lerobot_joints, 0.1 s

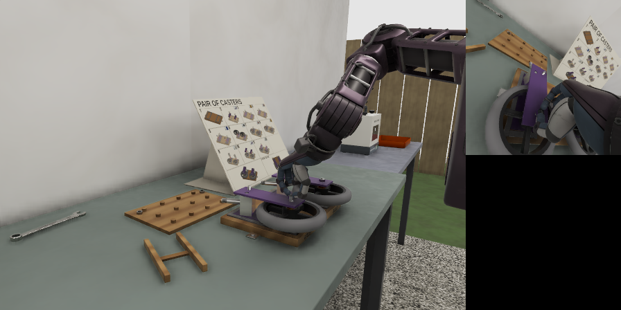R joints 105 27 -125 133 47 -80 127, 419 -60 81, 0 0 -100, 98 -18 0, 4, tips 14 26 91, 16 47 92, 6 37 53, -8 36 48, -18 34 43. Torso joints 642. Base. Camera 18 457 307, 73 -65 -21, -66 -75 1
{"j1.pos": 105.4, "j2.pos": 26.6, "j3.pos": -125.3, "j4.pos": 133.2, "j5.pos": 46.9, "j6.pos": -79.7, "j7.pos": 127.0, "grip.pos": 4, "thumb_x.pos": 14.4, "thumb_y.pos": 26.1, "thumb_z.pos": 90.7, "index_x.pos": 16.1, "index_y.pos": 47.0, "index_z.pos": 91.6, "middle_x.pos": 5.6, "middle_y.pos": 37.4, "middle_z.pos": 52.9, "ring_x.pos": -8.3, "ring_y.pos": 35.6, "ring_z.pos": 47.7, "little_x.pos": -18.1, "little_y.pos": 34.4, "little_z.pos": 43.2, "t1.pos": 642.0, "forward.pos": 0.0, "left.pos": 0.0, "turn_left.pos": 0.0}

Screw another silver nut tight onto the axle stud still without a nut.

{"j1.pos": 106.0, "j2.pos": 27.2, "j3.pos": -126.0, "j4.pos": 133.6, "j5.pos": 46.0, "j6.pos": -78.1, "j7.pos": 125.5, "grip.pos": 10, "thumb_x.pos": 14.4, "thumb_y.pos": 22.1, "thumb_z.pos": 90.7, "index_x.pos": 16.1, "index_y.pos": 51.0, "index_z.pos": 91.6, "middle_x.pos": 5.6, "middle_y.pos": 37.4, "middle_z.pos": 52.8, "ring_x.pos": -8.4, "ring_y.pos": 34.9, "ring_z.pos": 48.3, "little_x.pos": -17.8, "little_y.pos": 34.4, "little_z.pos": 43.3, "t1.pos": 642.0, "forward.pos": 0.1, "left.pos": -0.2, "turn_left.pos": 0.0}
